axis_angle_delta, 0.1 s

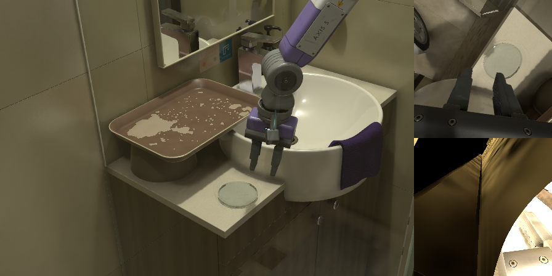R 363 6 416, 0 0 -100, 0 -100 0, 94. L 91 620 103, 5 13 -99, 37 92 14, 34. Camera -838 762 761, 85 -2 -53, -6 -100 -5

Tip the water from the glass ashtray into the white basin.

right position: 0.0 0.0 0.0
left position: 0.1 0.0 0.0
